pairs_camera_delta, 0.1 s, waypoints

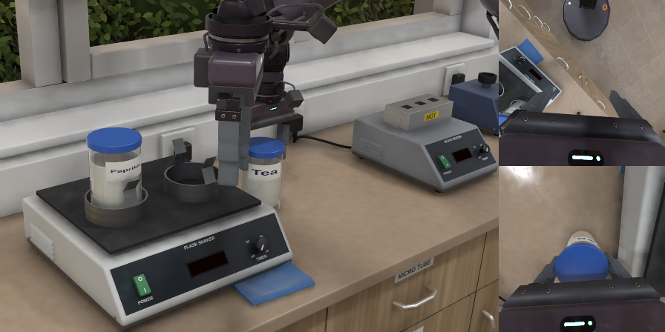R 25 -15 1447, -4 92 39, -77 22 -59, 83. L -16 -15 842, -3 92 39, -10 39 -92, 110. Camera 662, 4 -92 -40

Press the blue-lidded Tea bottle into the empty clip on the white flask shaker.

R: position x=+0 y=-13 z=-6 rotation rx=-0.5 ry=+0.0 rz=-0.1 grip=-10 | L: position x=+0 y=+0 z=+0 rotation rx=+0.1 ry=+0.0 rz=+0.1
